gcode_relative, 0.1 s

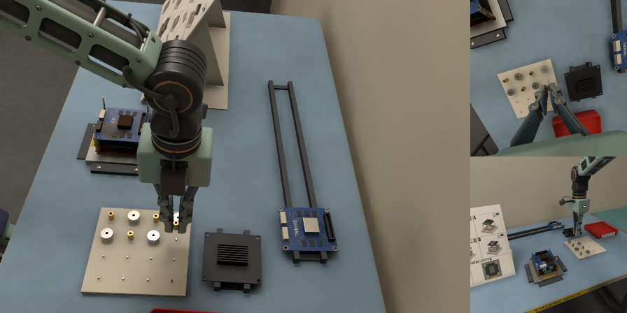R 544 -85 72, -1 0 -100, 100 -1 -1, 8. Base. Camera 585 -499 675, 6 68 -73, 100 1 9

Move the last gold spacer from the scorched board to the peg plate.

G91 G1 X-0.1 Y0.0 Z-4.2 A0.0 B0.0 C0.0 S0.0
